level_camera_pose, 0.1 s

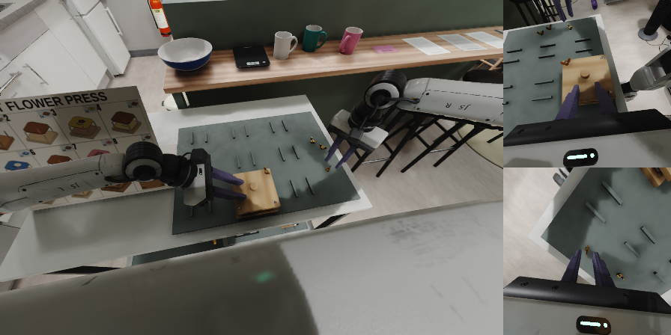R 279 466 325, 0 100 0, -70 0 72, 29. L -35 456 215, 65 75 13, 19 0 -98, 38. Base. Head -10 57. Camera 532, 0 84 54, 100 0 0
R570616331500600500430500572029 L491614304565575513519500402038 B500500500 E500500

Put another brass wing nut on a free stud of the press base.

R570620331500600500430500572029 L491617303563576512519500402038
